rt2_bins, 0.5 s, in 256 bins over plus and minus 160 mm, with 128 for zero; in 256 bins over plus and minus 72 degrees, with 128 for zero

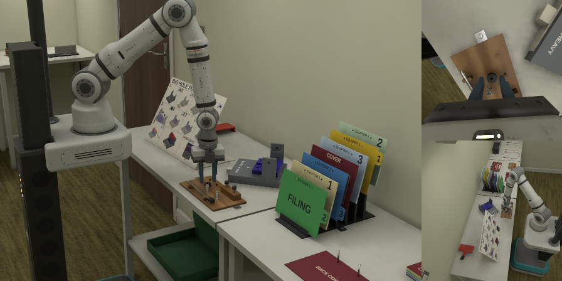R 400 -222 40, 0 0 -100, 97 -24 0, 34. Base. Camera -389 -1879 850, 41 85 -34, 90 -43 0

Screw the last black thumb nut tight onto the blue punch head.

0 128 128 117 128 128 128 177 128 128 128
